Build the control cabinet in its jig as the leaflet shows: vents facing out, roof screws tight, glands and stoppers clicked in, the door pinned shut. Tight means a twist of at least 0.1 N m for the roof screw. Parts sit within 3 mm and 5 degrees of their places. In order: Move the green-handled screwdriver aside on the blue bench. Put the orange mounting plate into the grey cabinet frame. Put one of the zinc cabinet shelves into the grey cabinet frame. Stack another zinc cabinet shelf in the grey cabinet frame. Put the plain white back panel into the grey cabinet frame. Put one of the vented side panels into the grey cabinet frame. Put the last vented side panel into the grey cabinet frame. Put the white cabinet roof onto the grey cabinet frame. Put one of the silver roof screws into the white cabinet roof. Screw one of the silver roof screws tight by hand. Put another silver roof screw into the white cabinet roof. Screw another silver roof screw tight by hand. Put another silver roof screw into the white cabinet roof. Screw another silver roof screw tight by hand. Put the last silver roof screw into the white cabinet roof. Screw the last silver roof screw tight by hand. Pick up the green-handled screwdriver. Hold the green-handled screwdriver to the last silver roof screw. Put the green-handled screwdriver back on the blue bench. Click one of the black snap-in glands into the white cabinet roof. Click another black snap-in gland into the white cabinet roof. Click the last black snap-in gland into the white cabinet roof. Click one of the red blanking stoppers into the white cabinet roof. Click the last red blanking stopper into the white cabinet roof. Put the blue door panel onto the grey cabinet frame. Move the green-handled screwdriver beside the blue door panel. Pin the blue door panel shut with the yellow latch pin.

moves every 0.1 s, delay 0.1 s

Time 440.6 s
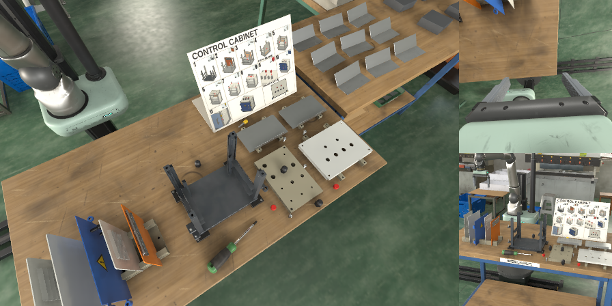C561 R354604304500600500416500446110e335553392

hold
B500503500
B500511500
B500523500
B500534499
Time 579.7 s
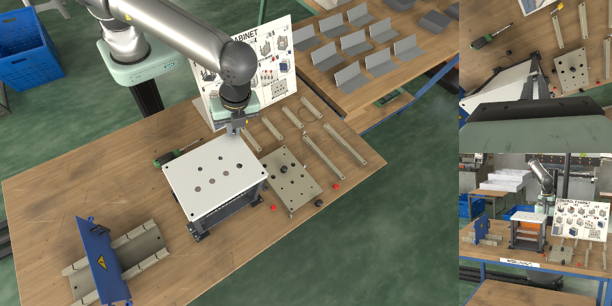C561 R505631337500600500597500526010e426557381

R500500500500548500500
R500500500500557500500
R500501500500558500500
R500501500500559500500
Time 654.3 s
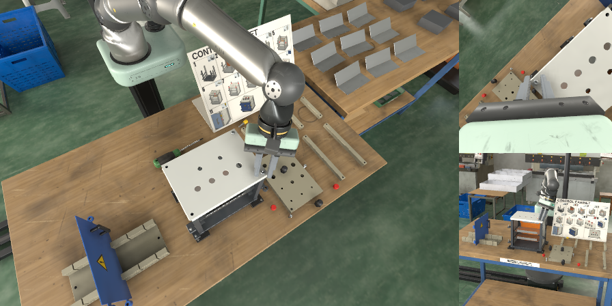C561 R523630306498593462400500505021e460572391

R503499501501460500500
R502499501501458500500e470491483
R502499501500457499500
R502500501500457499500
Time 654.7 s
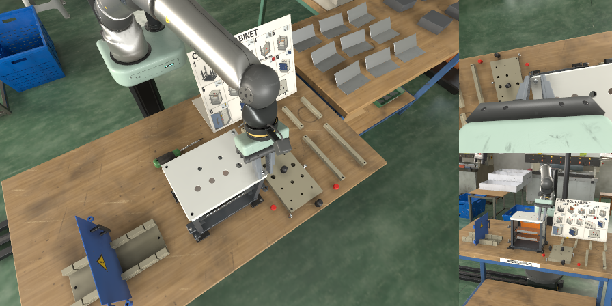C561 R524629306519593468415500447021e448564387

R502501502500457500500
R501501502500458500500
R500501502500461500500
R500501502500464500500
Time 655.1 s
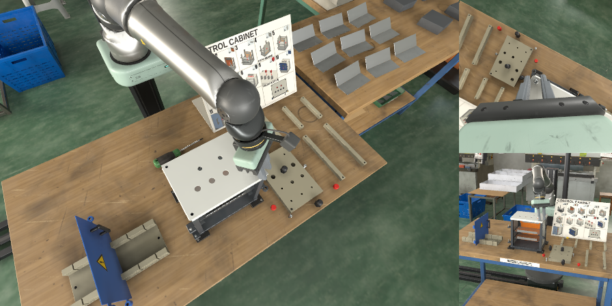C561 R525629307536593489472500404021e440572377

R500501502500467500500
R500501501500476500500
R501502501500489500500
R500501501500498500479
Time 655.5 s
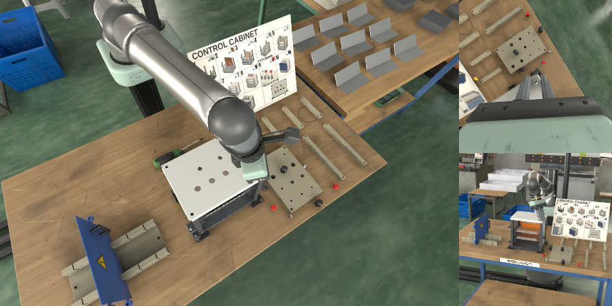C561 R525629308537593504512500401021e443581374

R500500500
hold
hold
R500500499500505500500
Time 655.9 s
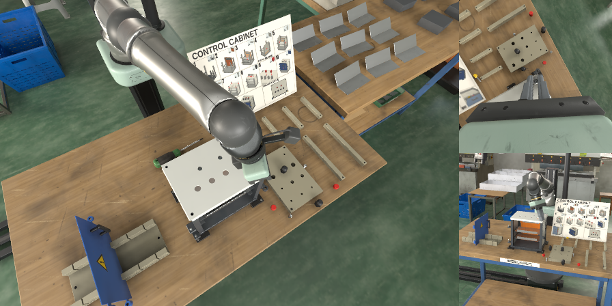C561 R525630308537593505514500401009e444582373

R500500499500514500500
R501500498500521500500
R500500498500525500500
R500500498500527500500
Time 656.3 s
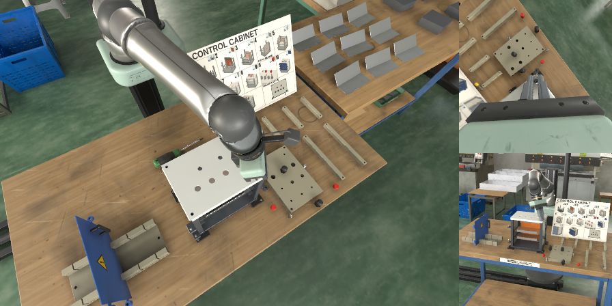C561 R525630308538593498495500400009e441576375

R500500498500529500500
R500500498500531500500
R499500498500533500500
R499500498500534500500
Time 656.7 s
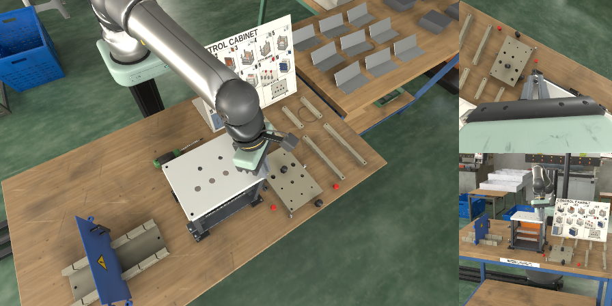C561 R525630307533593482452500412009e441566381

R499500498500535500500
R498500498500535500500
R498500499500534500500e519505511
R498500499500533500500
